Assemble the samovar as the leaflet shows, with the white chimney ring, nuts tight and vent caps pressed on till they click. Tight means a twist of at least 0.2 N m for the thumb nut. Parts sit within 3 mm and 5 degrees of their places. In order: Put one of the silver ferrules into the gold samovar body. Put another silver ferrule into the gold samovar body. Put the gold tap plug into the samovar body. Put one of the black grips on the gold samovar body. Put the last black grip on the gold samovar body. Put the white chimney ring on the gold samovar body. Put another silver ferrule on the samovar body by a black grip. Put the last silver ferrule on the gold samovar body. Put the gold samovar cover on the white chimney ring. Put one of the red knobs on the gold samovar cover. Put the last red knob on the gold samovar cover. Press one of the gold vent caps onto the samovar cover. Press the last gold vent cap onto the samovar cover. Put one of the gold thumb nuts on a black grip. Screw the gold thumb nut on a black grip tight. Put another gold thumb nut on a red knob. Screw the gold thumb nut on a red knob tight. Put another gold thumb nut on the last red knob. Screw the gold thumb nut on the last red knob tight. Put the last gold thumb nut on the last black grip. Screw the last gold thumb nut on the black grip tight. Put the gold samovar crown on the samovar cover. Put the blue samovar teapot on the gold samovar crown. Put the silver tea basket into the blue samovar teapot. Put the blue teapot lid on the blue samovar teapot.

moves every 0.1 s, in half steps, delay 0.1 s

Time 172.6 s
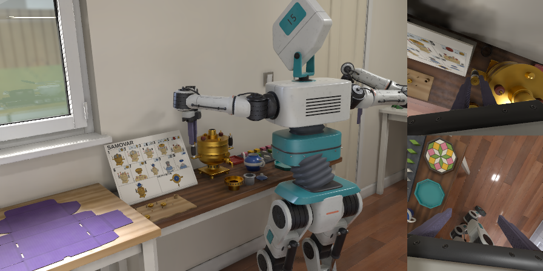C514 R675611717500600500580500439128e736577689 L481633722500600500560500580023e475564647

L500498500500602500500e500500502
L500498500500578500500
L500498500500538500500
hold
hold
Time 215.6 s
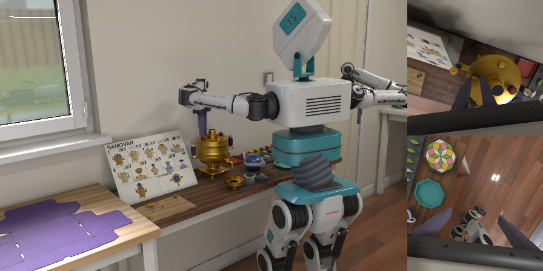C514 R675611717500600500580500439128e736577689 L494625733500600500561500579023e480562659

L502502500500602500500e500500498
L502502500500596500500
L500502500500560500500
hold
hold
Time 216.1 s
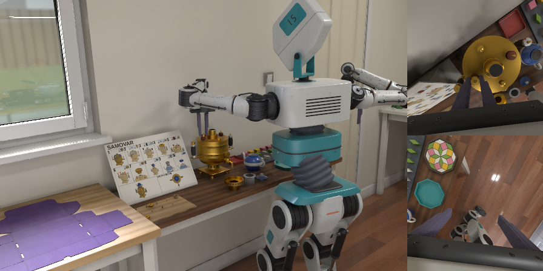C514 R675611717500600500580501439128e736577689 L494625733500600500599500516023e480562659

hold
L500502500500500500511
hold
hold
hold
L500500500500476500500
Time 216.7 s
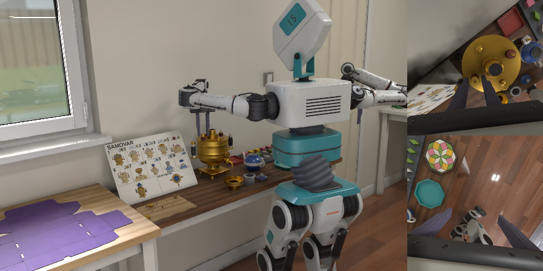C514 R675611717500600500580500439128e736577689 L494625733500600500599500516034e480562659

L500500500500434500500
L500500500500406500500e500494498
L500500500500400500500
L500498500500398500500
L500500500500398500500e499496496
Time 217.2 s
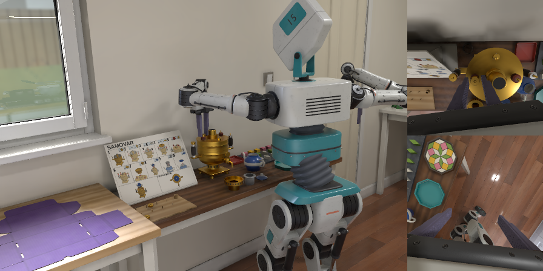C514 R675611717500600500580500439128e736577689 L494625733500600500564500577034e480562659

L500500500500398500500
L500498500500398500500
L500500500500398500500e500496498
L500500500500398500500
L500500500500398500500
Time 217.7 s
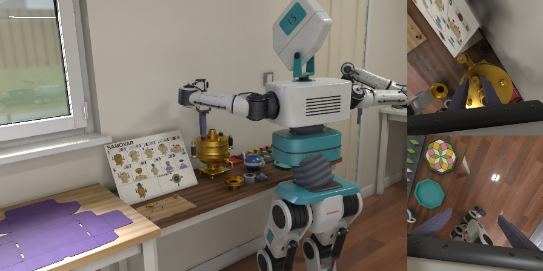C514 R675611717500600500580500439128e736577689 L494625733500600500462500592034e480561659

L500500500500398500500e502492502
L500500500500398500500
L500498500500398500500
L500500500500398500500
L500502500500398500500e500496500
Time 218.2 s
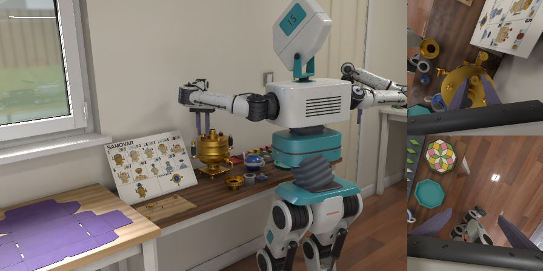C514 R675611717500600500580501439128e736577689 L494625733500600500404500529034e480560659

L500502500500398498500
L500500500500400498500
L500500500500398500500e502490500
L500498500500398500500
L502498500500398500500
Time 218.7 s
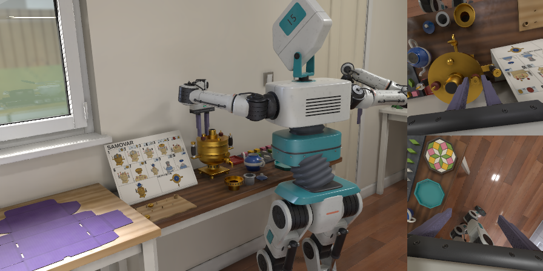C514 R675611717500600500580500439128e736577689 L494625733500600500429500430034e481558659

L500500500500398500500
L500502500500398500500e502492502
L500500500500398500500
L500498500500398500500
L500500500500398500500
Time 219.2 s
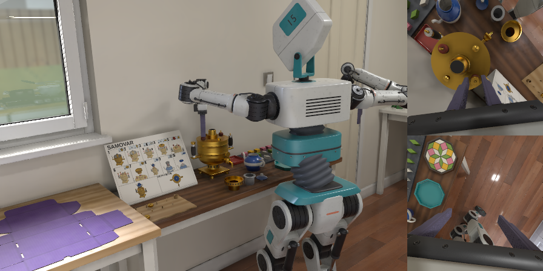C514 R675611717500600500580500439128e736577689 L494625733500600500520500402034e481557659

L500502500500398500500e500496498
L500500500502400500500
L500500500502422500500
L500500500500462500500
hold
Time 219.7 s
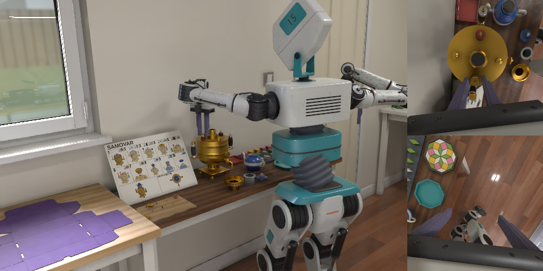C514 R675611717500600500580500439128e736577689 L494625733500600500581500441034e481557659

hold
hold
L500500500500502500466
hold
hold
hold
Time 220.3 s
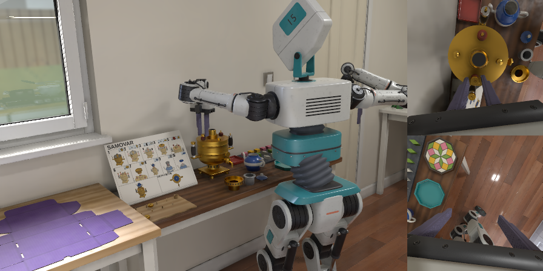C514 R675611717500600500580500439128e736577689 L494625733500600500581500441024e481557659

L500500500
hold
L500500500500524500500e502492500
L500500500500568500500
L500500500500598500500
L500500500500606500500
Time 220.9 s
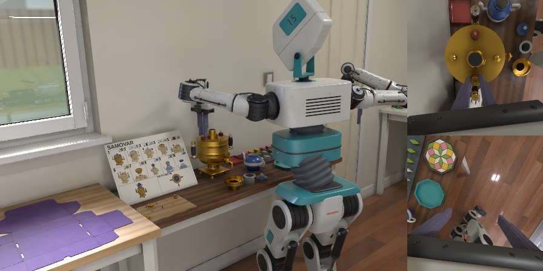C514 R675611717500600500580500439128e736577689 L494625733500600500556500417023e481557659

L500500500500608500500e500500502
L500500500500608500500
L500500500500608500500
L500500500500608500500
L500500500500608500500e500502502
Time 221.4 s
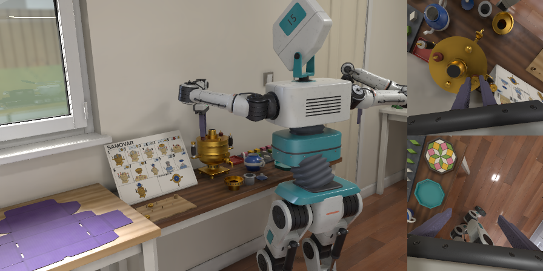C514 R675611717500600500580500439128e736577689 L494625733500600500467500406023e481558659

L500500500500608500500
L500500500500608500500
L500500500500608500500
L500500500500608500500e500500502
L500500502500608500500
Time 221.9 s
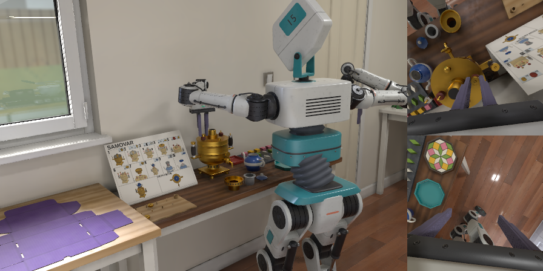C514 R675611717500600500580500439128e736577689 L494625733500600500400500491023e480560659

L500500502500608500500
L500500502500608500500e500502500
L500500500500608500500
L500500500500608500500
L500498500500608500500e500502498
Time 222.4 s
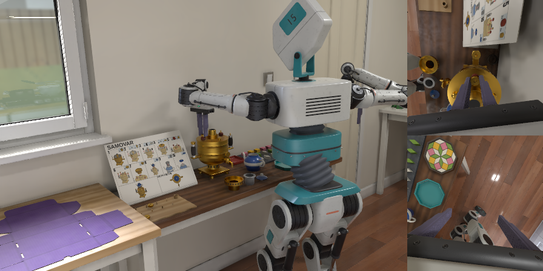C514 R675611717500600500580500439128e736577689 L494625733500600500441500581023e480561659

L500498500500608500500
L500498502500610500500
L502498502500610500500e500502498
L502498500502586500500
L500500500502544500500
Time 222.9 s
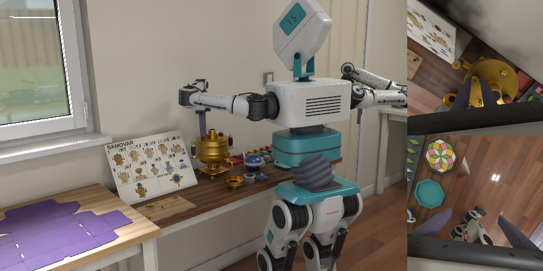C514 R675611717500600500580500439128e736577689 L494625733500600499528500596025e480561659

hold
hold
L500500500500502500511
hold
hold
hold
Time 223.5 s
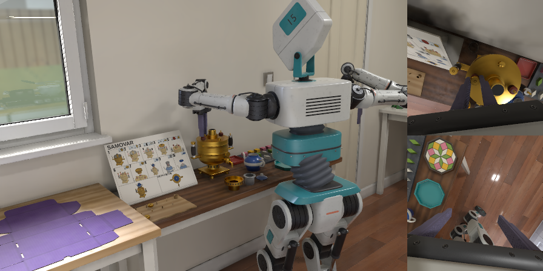C514 R675611717500600500580500439128e736577689 L494625733500600500546500589025e480562659

hold
hold
L500496498500498500500
L495478491500488500500
L484460476500480500500
L466468449500474500500
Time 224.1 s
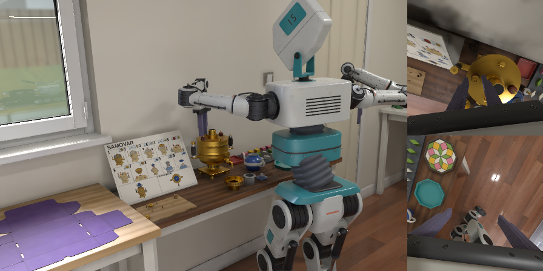C514 R675611717500600500580500439128e736577689 L494623732500600500542500591036e480561658

L450486423498470500500e472494423
L444498413500470500500
L444508413500470500500
L444518413498468500500
L444524411498466498500
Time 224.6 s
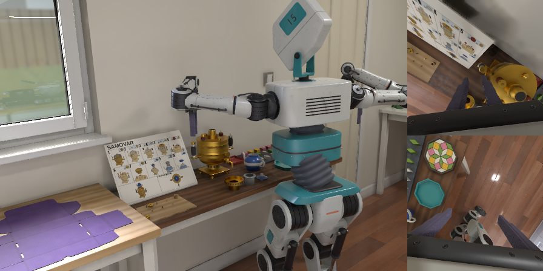C514 R675611717500600500580501439128e736577689 L479620710500600501513499599036e472562632

L444530411498466498500
L444534413498470500500
L445538415498472500500
L445540415500472500500
L447542415500474500500
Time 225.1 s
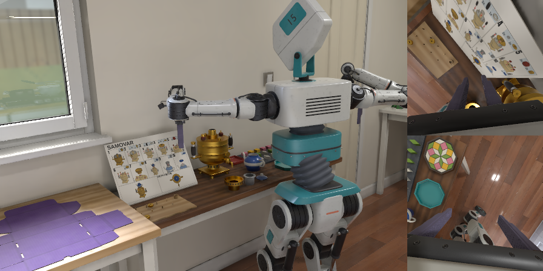C514 R675611717500600500580500439128e736577689 L465628688500600500485500599036e472567613

L447542417498476500500
L447544419498474500500
L447546419500472500500
L447548417500472500500e524512448
L447548417500474502500e524514456
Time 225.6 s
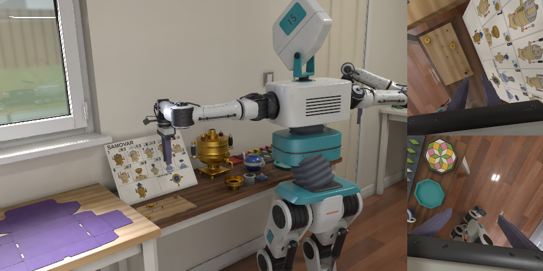C514 R675611717500600500580501439128e736577689 L449642662501600500458500591036e479571592

L447548419500476502500e519508463
L450550423500476500500e516502471
L454558426498472500500e513504480
L458560436498470502500
L474556460500474502500
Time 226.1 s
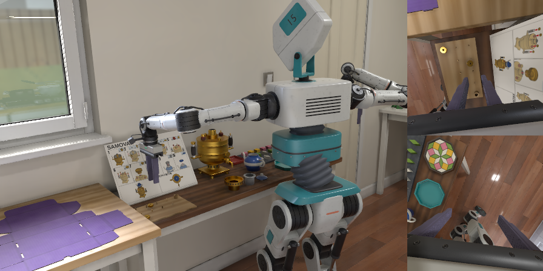C514 R675611717500600500580501439128e736577689 L436655642501600500438500579036e482573585

L489548481500480500500
L495526497
hold
hold
L502520500500494502500
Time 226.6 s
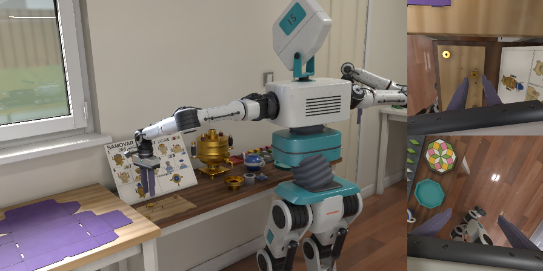C514 R675611717500600500580500439128e736577689 L432665637501600500428500569036e482572586

L504542499500490502500
L504548499500490500500
L502544498500490500500
L502540500500494500500
L500534500
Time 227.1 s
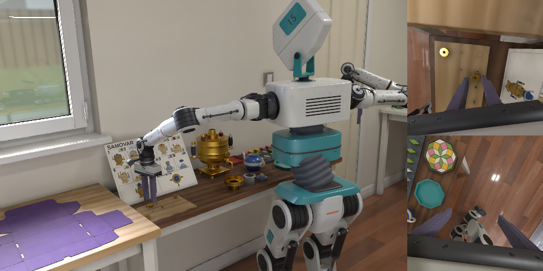C514 R675611717500600500580500439128e736577689 L433676637500600500422500563036e479572590

L500518500
L500504500
hold
hold
L500500500500500500464
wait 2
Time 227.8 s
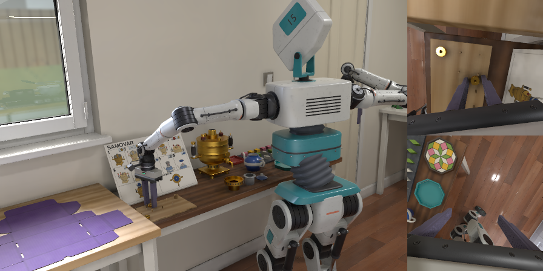C514 R675611717500600500580500439128e736577689 L433679637500600500422500563036e479572592

hold
hold
hold
L500496500500498500500
L500478502500488500500
L503458506500478500500
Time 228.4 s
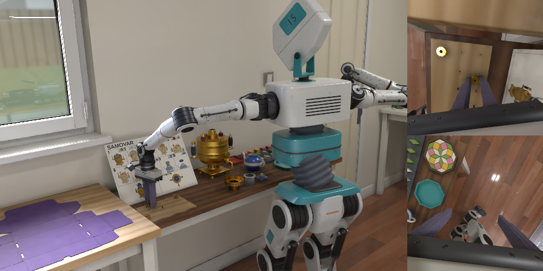C514 R675611717500600500580500439128e736577689 L433678637500600500421500561023e479572591

L510448511500470500500
L515448518500466500500
L520452527500464500500e506506489
L526454537500462498500
L533452544500462498500
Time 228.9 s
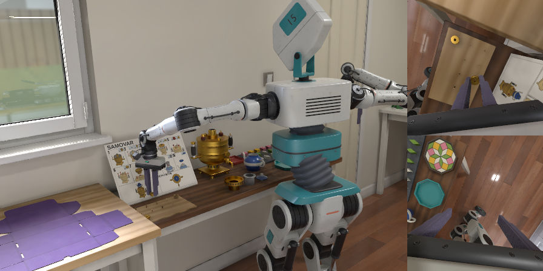C514 R675611717500600500580500439128e736577689 L436666641499600500407499537023e481572586

L538454551500464498500
L544456560500464500500
L546458564500462500500
L546462560500462498500
L543466556500464498500
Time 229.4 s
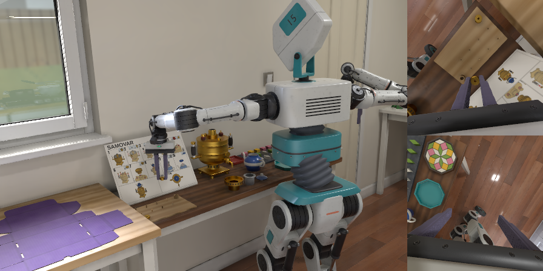C514 R675611717500600500580500439128e736577689 L448652657499600500400499498023e479572591

L543466556500464498500
L543466554500462500500
L541466556500462500500
L541466556502462498500
L541466556502462498500
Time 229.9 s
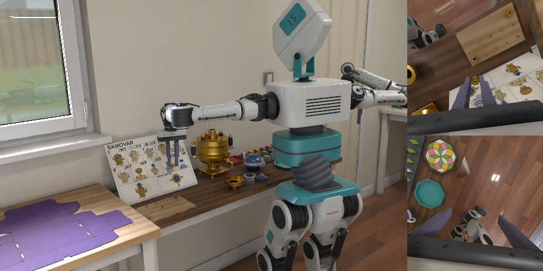C514 R675611717500600500580500439128e736577689 L459644671499600500406499467023e476571598

L541466555500464500500
L543466558500464500500
L546464562500462500500e491482558
L548464564500462500500e493474562
L546464562500464498500e493480564
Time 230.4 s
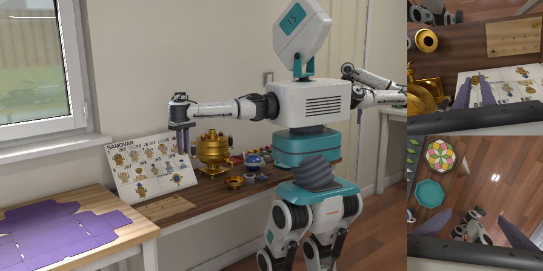C514 R675611717500600500580500439128e736577689 L472633689499600500426499433023e472566616

L546466562500464498500e497484563
L546470562500462500500e501478562
L544470560502462502500e505478562
L545470558502462500500e507482562
L543472558502464498500
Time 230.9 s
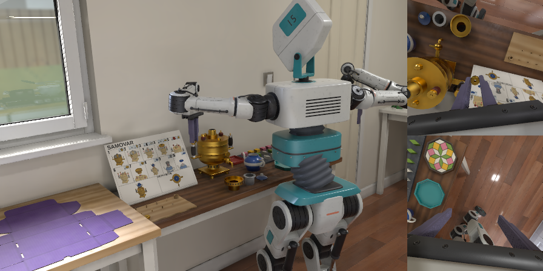C514 R675611717500600500580500439128e736577690 L484625705499600500451499413023e472562631

L541476558500464500500
L541480556500462500500
L541480555502462500500
L540482553502464500500
L538484553502464500500
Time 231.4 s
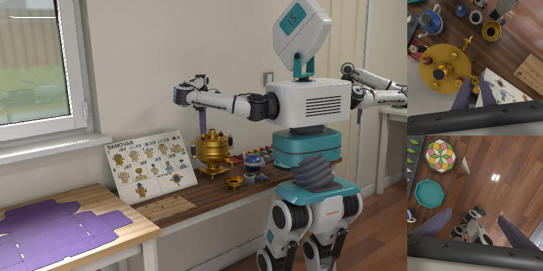C514 R675611717500600500580500439128e736577689 L497617722500600499489500401023e478557652

L541484556500464500500
L546486560500464500500e536478561
L551488567502464500500e542478564
L551488571502464502500e546490566
L548496564502464502500e546496560
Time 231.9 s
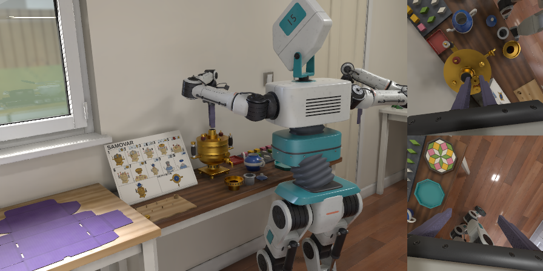C514 R675611717500600500580500439128e736577689 L508614737500600499521499402023e486553666

L540502553502464500500
L528510538502462500500
L518516528502464500500
L508524515500474500500
L503528506500484500500
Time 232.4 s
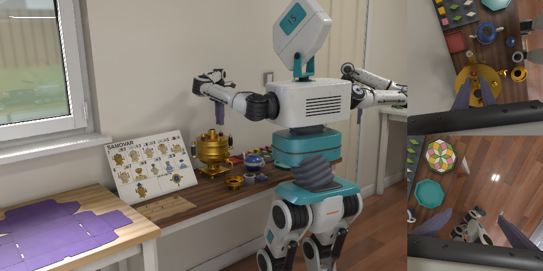C514 R675611717500600500580500439128e736577689 L518615750500600500554500416023e496553678

L500518500
L500506498
L500500500
hold
hold
L500506500
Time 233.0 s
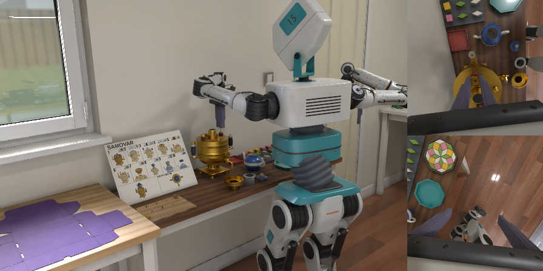C514 R675611717500600500580500439128e736577689 L518619751500600500559500420023e496555679

L500514500
L500520500
L500522500
L500518500
L500512500
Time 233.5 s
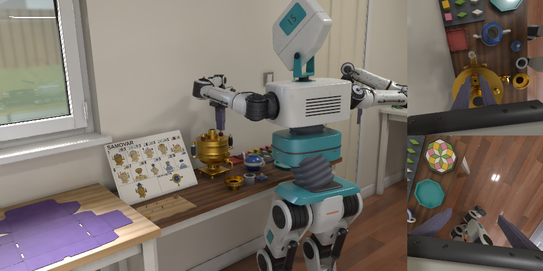C514 R675611717500600500580500439128e736577689 L518623751500600500559500420023e496557679

L500506500
hold
hold
L500504502500544500500e500500498
L500504502500590500500
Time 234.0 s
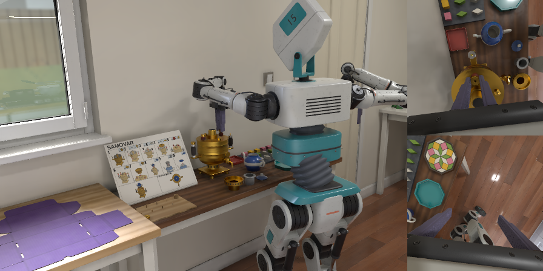C514 R675611717500600500580501439128e736577689 L518624751500600500556500417023e496557679

L500504502500606500500
L500504502500608500500e500502500
L500504502500608500500
L500504502500608500500
L500504502500608500500
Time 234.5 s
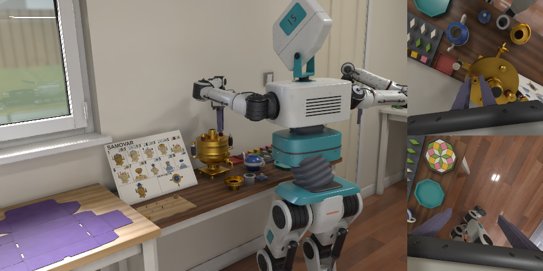C514 R675611717500600500580501439128e736577689 L518624751500600500460500408023e496558679

L500504502500608500500e500502500
L500504502500608500500
L500504502500608500500
L500504502500608500500
L500504502500606500500e500502500
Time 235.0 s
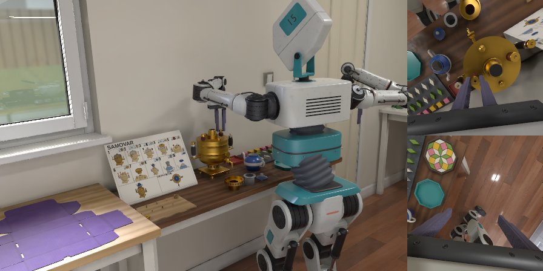C514 R675611717500600500580501439128e736577689 L518624751500600500400500497023e495560679

L500502500500606500500
L500502500500608500500
L500502500500608500500e500502502
L500502500500606500500
L500502500500606500500
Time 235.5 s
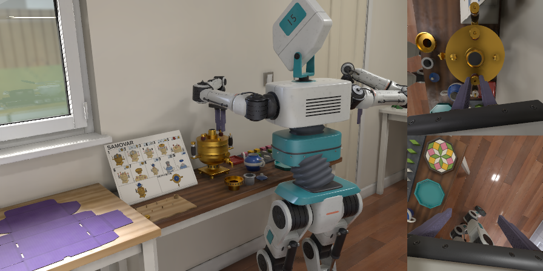C514 R675611717500600500580501439128e736577689 L518624751500600500437500578023e495561679

L500502500500606500500e500502502
L500502500500606500500
L500502500500608500500
L500502500500608500500e500502500
L500502500500606500500
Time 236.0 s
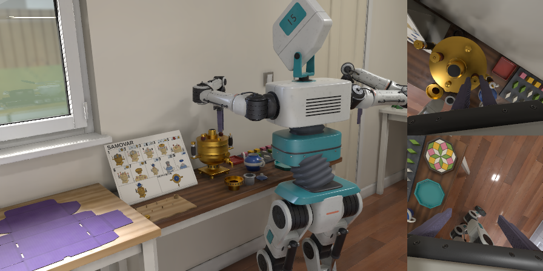C514 R675611717500600500580500439128e736577689 L518624751500600500543500590023e495562679

L500502500500606500500
L500502500500606500500e500504502
L500502500500606500500
L500502502500598500500
L500502502500562500500e500500498
